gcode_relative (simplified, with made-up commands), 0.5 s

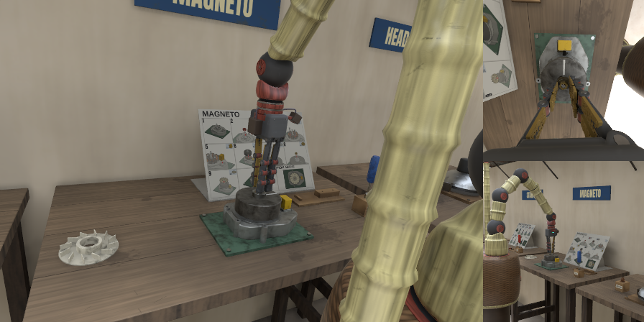R 476 207 134, 0 0 -100, -90 -43 0, 26. Base. Camera -219 340 405, 95 -11 -30, -8 -99 10

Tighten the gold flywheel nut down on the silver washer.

G91 G1 X0.3 Y-0.6 Z0.1 A0.1 B0.2 C35.1 S6.9
